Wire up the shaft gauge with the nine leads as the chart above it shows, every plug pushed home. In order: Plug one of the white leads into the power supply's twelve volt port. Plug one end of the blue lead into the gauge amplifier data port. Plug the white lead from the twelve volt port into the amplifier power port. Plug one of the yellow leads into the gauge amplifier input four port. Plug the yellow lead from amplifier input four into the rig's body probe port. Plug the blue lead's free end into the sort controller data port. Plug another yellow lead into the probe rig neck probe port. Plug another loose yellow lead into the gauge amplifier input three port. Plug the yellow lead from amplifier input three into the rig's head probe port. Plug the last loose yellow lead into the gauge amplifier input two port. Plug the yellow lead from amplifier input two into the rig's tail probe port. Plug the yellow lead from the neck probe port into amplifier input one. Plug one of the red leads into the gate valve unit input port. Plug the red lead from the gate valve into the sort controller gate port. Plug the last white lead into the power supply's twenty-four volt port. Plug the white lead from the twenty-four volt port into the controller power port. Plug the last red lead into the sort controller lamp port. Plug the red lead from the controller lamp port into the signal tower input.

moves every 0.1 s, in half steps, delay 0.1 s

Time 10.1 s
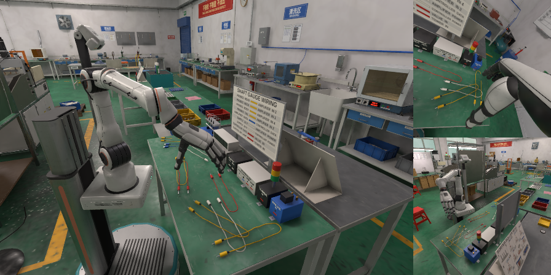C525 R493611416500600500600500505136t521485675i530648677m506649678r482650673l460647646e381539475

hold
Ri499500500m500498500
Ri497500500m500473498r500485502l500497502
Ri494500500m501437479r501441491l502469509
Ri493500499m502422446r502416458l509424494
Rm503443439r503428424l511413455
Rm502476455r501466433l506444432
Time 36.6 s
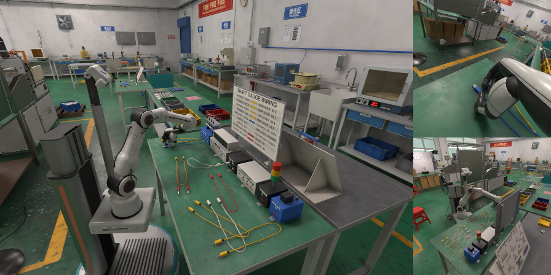C525 R426685598472595487428488568006t525548651i525589656m509562605r486557594l469555584e415594507

Rt498495506
Rt498494506
Rt498493507
R496510496t497493507
R495500494500508500500t497492508
R494490492500518500500t498491508
R496494491501520502500
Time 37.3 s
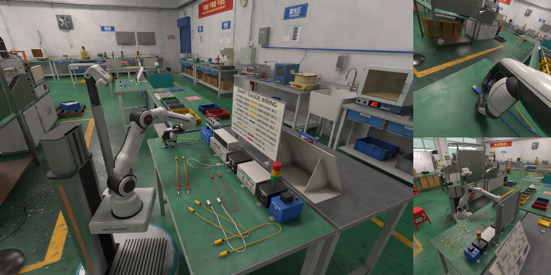C525 R425683597471595488433489573009t522545656i525589656m509562605r486557594l469555584e414593504

R496506491501516502500t500493504
R497510495t501502497
R499510498t502505495
R499512498
R499508498t501503498
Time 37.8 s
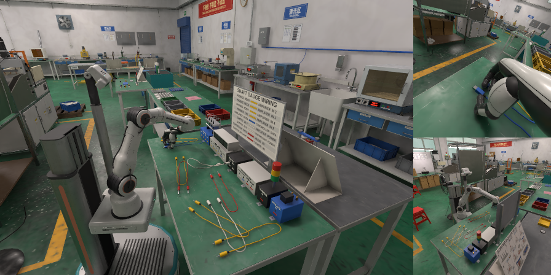C525 R424686597470595490438488577011t524543655i525589656m509562605r486557594l469555584e413591502

hold
Rt500501500
hold
hold
hold
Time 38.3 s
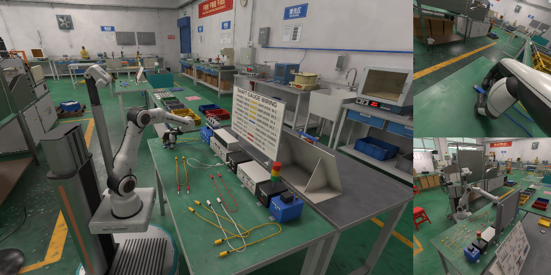C525 R425686596470595490438488577009t525545655i525589656m509562605r486557594l469555584e413591502

R499500498
Rt500504500i501495500
hold
hold
R499500498t500503500i500495500
Ri500495500
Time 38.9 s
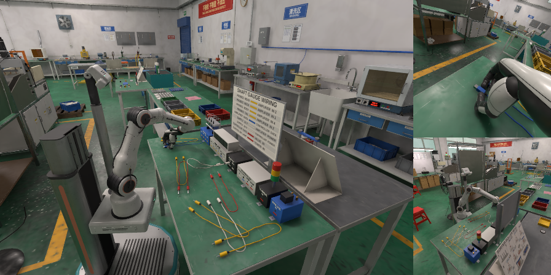C525 R425686596470595490438488577003t525549655i526584657m509562605r486557594l469555584e413591502

Rt500498500i500499500
R499502498t500503498i501496497m500500498r500500498l501501499
Rt501508496i502492495m500499495r500500496l501501496
R499500498t501512495i502489494r500500496
Rm500500495r500500496l501501496
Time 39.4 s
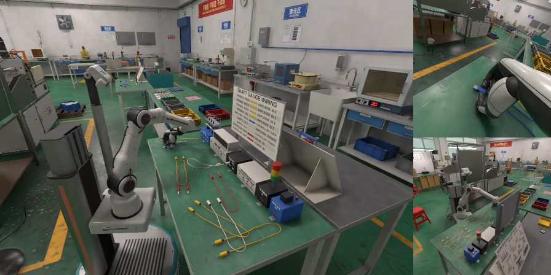C525 R425687596470595490438488577000t525550653i527581655m509561602r486557591l470556582e413591502

R499500498t501512495i501489495m500500495r500500496l501501497
Rt501508497i500493497r500500496l501501497
Rt502506498i501494498m500500496r500501496l500501497
Rt502508497i502493497m500500496r500501496l500501497
Rt502509496i502491496m500500496r500501496l500501497
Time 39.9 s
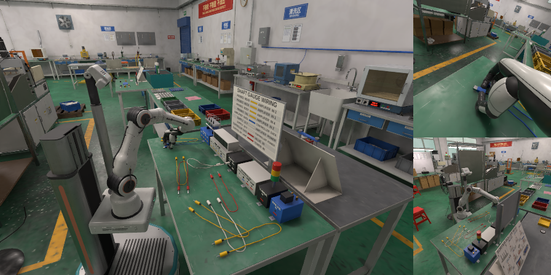C525 R424687596470595491438488577000t524551654i526581656m509561595r486558585l470558577e413591502

R499502498t502510496i502490496m500500496r499501496l500501497
Rt502512495i501489495m500501497r499501497l500501497
Rr499501498
Ri501488495m500502498r500502498
Rl500500499
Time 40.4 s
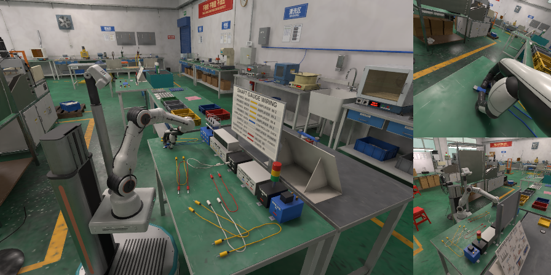C525 R424687597470595491438488577000t524551654i526581656m509563590r486560580l469559572e413591502

hold
R501486497500502500500
R503464496500506500500
R509440491500518500500t502511495i502490495r499501499
R519426484499534498500t502510496i501492496
R527424478499546498500t502508497i501493497
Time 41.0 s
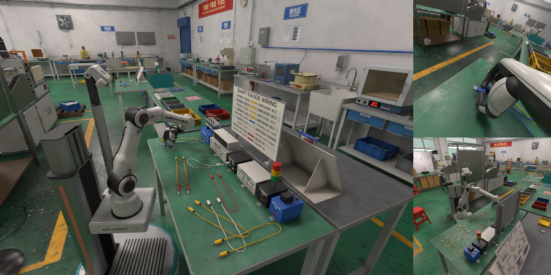C525 R426678596469595493446488583000t524550654i526580656m509564589r486561579l469559572e408587494

R528428475499550498500t502510496i501492496
R529432474499552498500t503511495i502490495
R530432476499550498500t503512494i502489494
R530434476499550498500t503513494
R530432476499550498500
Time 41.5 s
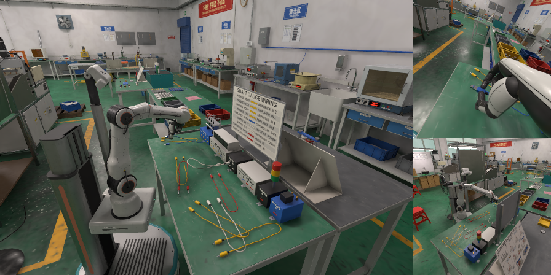C525 R434659590469595507490490599000t524550654i526580656m509564589r485561579l469559572e394582475

R531434473499550498500
R533436472499550498500
R535438471497552499500
R539442471497550499500
R545448469496550497500
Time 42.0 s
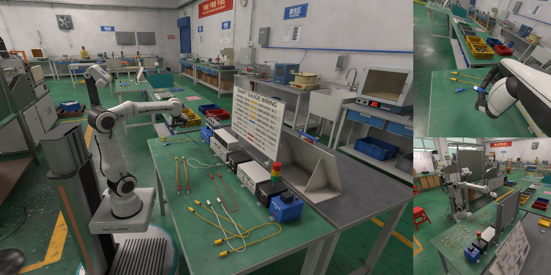C525 R443643584474595518534491594000t524550654i526580656m509564589r485561579l469559572e384582463

R549452464496552497500
R551458463497550499500
R556466461497550499500
R560476459497552499500
R562486458496552497500
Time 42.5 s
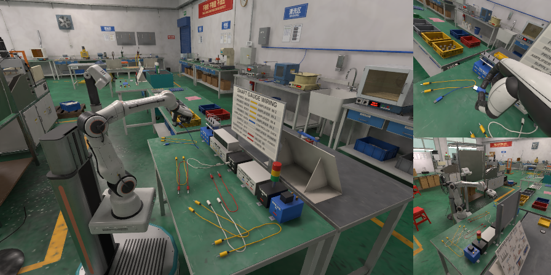C525 R458631575485595528577493564000t524550654i526580656m509564589r485561579l469559572e376583454

R562494458496550497500
R561504461496550500500
R561512461496552500500
R561522461496552500500
R557530462497550499500
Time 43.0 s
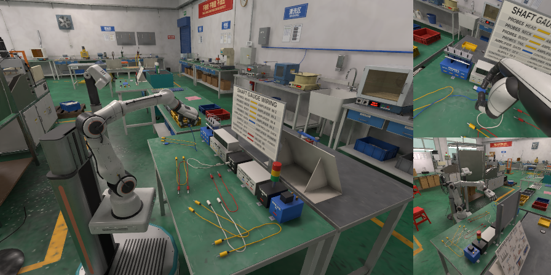C525 R474631565497595531597495525000t524550654i526580656m509564589r485561579l469559572e377583454

R552538465496552500500
R549546469496552500500
R546552472496552500500
R541558475498552501500
R538562477498552501500
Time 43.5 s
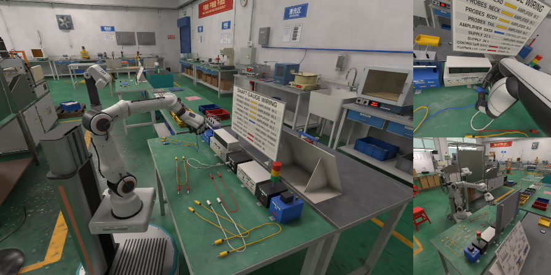C525 R490643555511595528596497472000t524550654i526580656m509564589r485561579l469559572e384582462

R534564478496550502500
R533566481496552502500
R533566481498552501500
R533568481498552501500
R534568483498552501500
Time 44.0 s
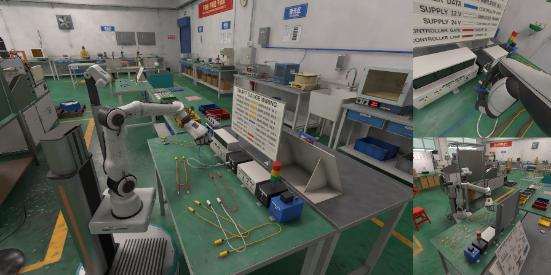C525 R499660549522595521572499431000t524550654i526580656m509564589r485561579l469559572e396582477

R536566487499552503500
R538560490501546502500
R538550496500538500500
R534536501498526501500
R528524506498516501500
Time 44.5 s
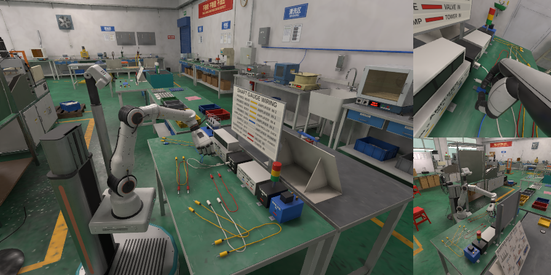C525 R510676546527596510537499407000t524550654i526580656m509564589r485561579l469559572e411588494

R519514506500508500500
R508504503
hold
Rt503509496i501492496
Rt503506498i501496498m500501499
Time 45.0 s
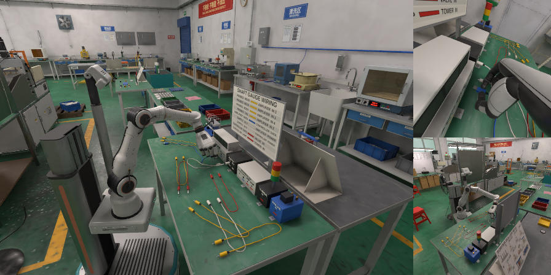C525 R513678547527596508532499405000t524550654i526580656m509564589r485561579l469559572e414590497

R504498503500498500500
R515498508499492498500t502506498
R520498508499492498500
R516498505
R511498504m500499501
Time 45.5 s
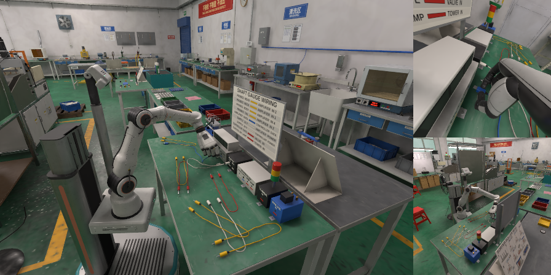C525 R517678549528596509536498407001t525550654i526581657m509565588r485561579l469559572e416591499

R507498501
R504498500
R503498501
R503498501
R504496500
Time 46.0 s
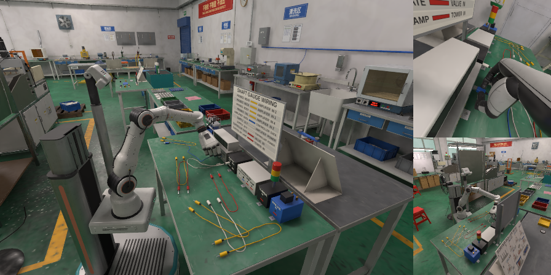C525 R518679550528596509536498407001t525550654i526581657m509564589r485561579l469559572e417592499

R504496500i501494497
Rt502507497i501493497
Rt501508496i501491496
Rt502510496i502490495
Rt502511495i502489494
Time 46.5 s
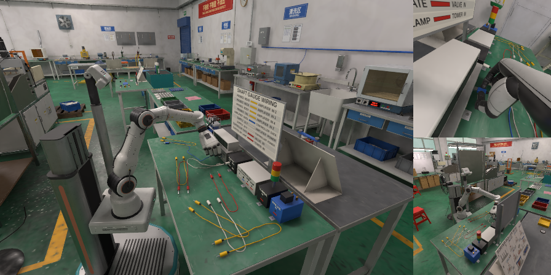C525 R519678550528596509536499407000t525551654i526581656m509564589r485561579l469559572e417592500

R502500499t502512495i502488494
R504500500t502513494
hold
hold
R494500496
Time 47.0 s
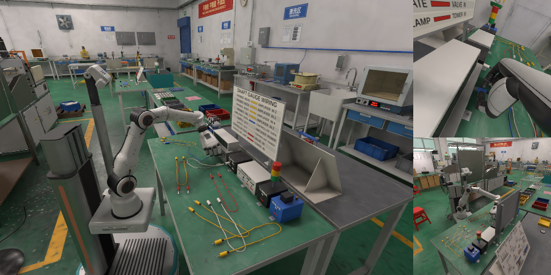C525 R519678550528596509536499407000t525551654i526581656m509564589r485561579l469559572e417592500

R482500491
R475498486t502511496i502489495
R475496486t501507497i501493497m500501499
R485498492500500500500t501505498i501495498
hold
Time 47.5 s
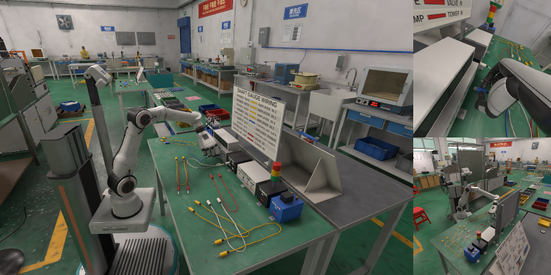C525 R515678548528595509536499407000t525551654i526581656m509564589r485561579l469559572e414590497

hold
Ri501494497m500500501
hold
R507502501504506498500
R515504504506512495500
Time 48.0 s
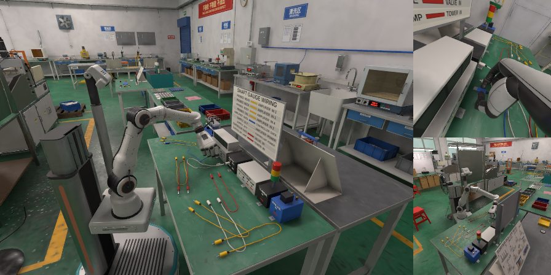C525 R515678548528595509535499406001t526551654i526581657m509565589r485561579l469559572e414590497

R515504504t500506497
R511498504t501508497i502492496
R507496501502500499500t500507498i501493497
R504498500t501506498i501494497
R504498500
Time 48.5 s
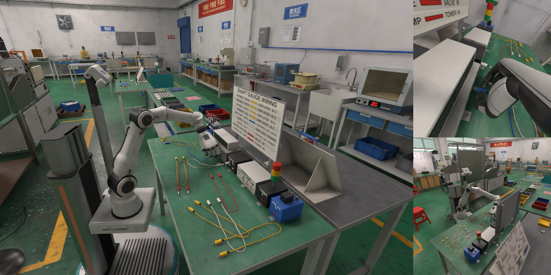C525 R519679549531595510531501405001t525551654i526581657m509565589r485561579l469559572e417591499

R503498501
R504498500
R505498502
hold
R503498501t502507497i502492496
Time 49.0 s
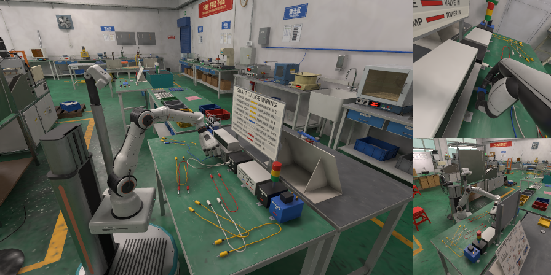C525 R520679550531595511530501405001t525551654i526581657m509565589r485561579l469559572e417592500

Rt502509497i502491496
Rt502510496i502489495
Rt502512495i502488494
R504498503i502487493
R505498502
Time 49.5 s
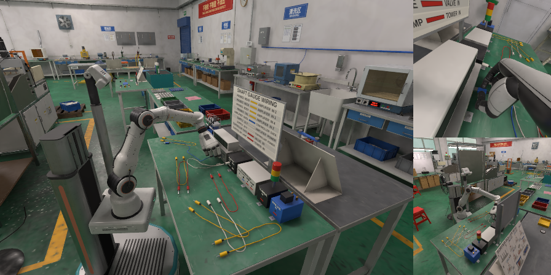C525 R520679550531594511530501405000t524551654i526581657m509565589r485561579l469559572e417592500

hold
R505500502
hold
hold
R494498496
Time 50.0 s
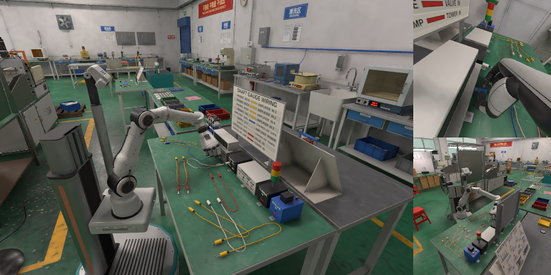C525 R520679550531594511530501405000t523552654i526581657m509565589r485561579l469559572e418592500

R482500491
R476500488t503511495i502489494
R476498488t502506497i501492496m500500499
R485496492t502505498i501494497
hold
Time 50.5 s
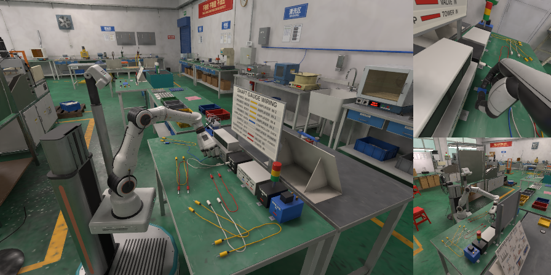C525 R515679548531594511531501405000t525551654i526581656m509565589r485561579l469559572e414590497

hold
Rm500500501
hold
R504496504501504502500
R510492511501506502500
